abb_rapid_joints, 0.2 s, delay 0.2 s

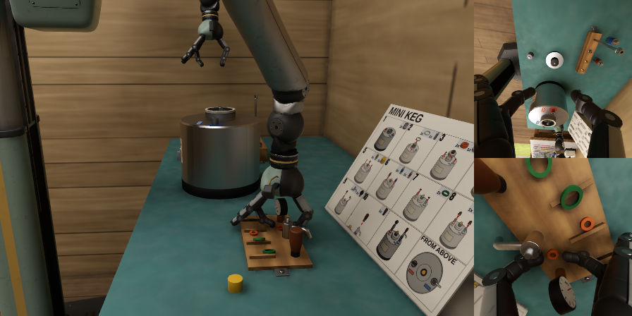R joints 72 44 -122 80 -44 -5 -16, 483 -341 10, 0 0 -100, -80 60 1, 25, tips 0 -22 129, 23 101 131, 0 21 131, -23 101 131. L joints 120 64 -124 107 -72 21 -57, 484 340 346, -3 -23 -97, 99 -15 0, 57, tips 0 38 145, 23 -101 131, 0 -37 146, -23 -100 132. Torso joints 826. Base. Camera 178 -1038 388, 27 92 -28, 96 -28 0
T_ROB_R: MoveAbsJ [72.4,43.9,-121.9,79.8,-44.4,-5.1,-15.9], vmax, fine, tool0;
T_ROB_R: g_MoveTo 25.3;
T_ROB_R: Set_thumb [0.0,-22.4,128.9];
T_ROB_R: Set_index [23.0,100.8,130.9];
T_ROB_R: Set_middle [0.0,20.6,130.5];
T_ROB_R: Set_ring [-23.0,101.0,130.7];
T_ROB_L: MoveAbsJ [120.2,63.5,-124.5,106.5,-72.0,21.4,-56.5], vmax, fine, tool0;
T_ROB_L: g_MoveTo 57.3;
T_ROB_L: Set_thumb [0.0,38.4,144.8];
T_ROB_L: Set_index [23.0,-100.7,130.9];
T_ROB_L: Set_middle [0.0,-36.6,146.4];
T_ROB_L: Set_ring [-23.0,-99.9,131.6];
Set_torso [825.7];
Set_base [0.0,0.0,0.0];

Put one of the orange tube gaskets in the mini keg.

T_ROB_R: g_MoveTo 20.4;
T_ROB_R: Set_thumb [0.0,-19.8,127.7];
T_ROB_R: Set_index [23.0,102.4,129.2];
T_ROB_R: Set_middle [0.0,16.4,128.7];
T_ROB_R: Set_ring [-23.0,102.6,129.0];
T_ROB_L: g_MoveTo 57.7;
T_ROB_L: Set_thumb [0.0,39.5,144.8];
T_ROB_L: Set_index [23.0,-103.4,128.3];
T_ROB_L: Set_middle [0.0,-36.7,146.4];
T_ROB_L: Set_ring [-23.0,-103.7,128.0];
Set_base [0.1,0.0,0.0];
